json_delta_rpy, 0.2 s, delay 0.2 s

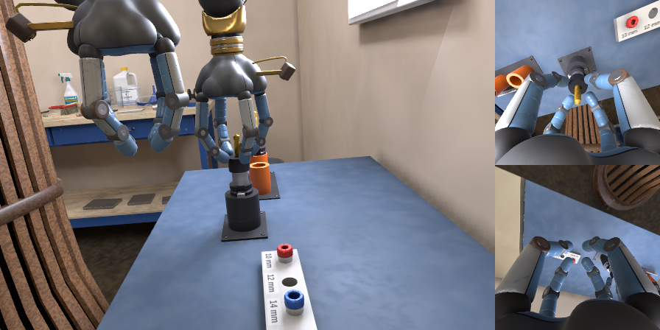R 513 -190 242, 0 0 -100, 13 99 0, 32, tips 0 -26 179, 26 0 179, 0 26 179, -26 0 178. L 556 48 160, 0 0 -100, 68 -74 0, 41, tips 0 32 179, 31 -6 178, -8 -29 178, -30 7 178. Camera 795 -589 330, -31 91 -28, 95 30 -9

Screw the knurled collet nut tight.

{"right": {"position": {"x": -0.2, "y": -0.3, "z": 0.0}}, "left": {"position": {"x": -5.7, "y": 15.1, "z": 17.5}, "rotation": {"roll": 0.4, "pitch": -0.1, "yaw": 5.8}, "grip": 0.28, "index": {"index_x": 1.1, "index_y": 1.0, "index_z": 0.2}, "middle": {"middle_x": 1.9, "middle_y": -0.8, "middle_z": 0.2}, "ring": {"ring_x": -0.8, "ring_y": -1.0, "ring_z": 0.0}}}
